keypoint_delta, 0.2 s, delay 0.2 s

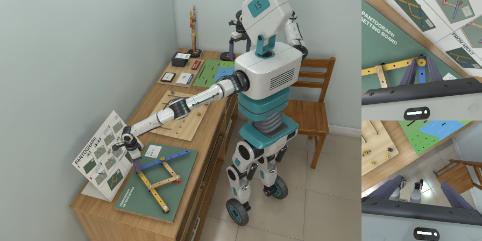R 311 1012 1778, 0 100 0, 85 0 53, 128. L -342 1278 1086, 0 100 0, -48 0 88, 33. Base. Camera 1344, -5 66 75, 100 8 0

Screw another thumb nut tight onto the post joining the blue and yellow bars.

L500500500473500459527500540 B500500500
